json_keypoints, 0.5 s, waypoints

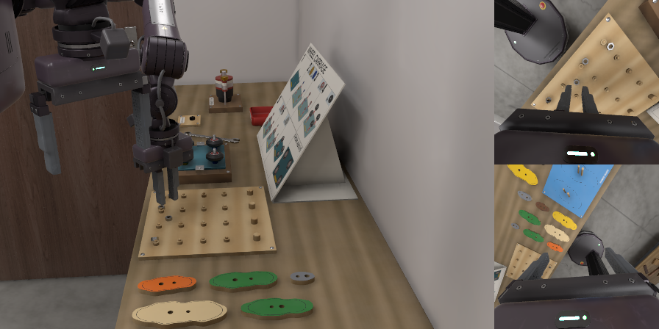R 373 -263 312, 0 0 -100, -74 -68 0, 110. L 370 127 56, 0 1 -100, 73 68 0, 20. Base. Camera 589 -914 571, -5 92 -39, 100 4 -2
{"right": {"points": [373.7, -262.7, 431.9, 421.3, -219.0, 311.7, 325.6, -306.9, 312.1]}, "left": {"points": [370.1, 126.4, 175.8, 384.4, 140.6, 55.9, 355.4, 113.5, 55.8]}, "base": [0.0, 0.0, 0.000]}

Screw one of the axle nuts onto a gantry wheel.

{"right": {"points": [373.5, -261.6, 432.1, 421.2, -218.1, 311.8, 325.4, -306.0, 312.3]}, "left": {"points": [369.9, 126.1, 133.6, 383.6, 140.4, 13.6, 355.3, 112.6, 13.6]}, "base": [-0.2, 0.1, 0.000]}
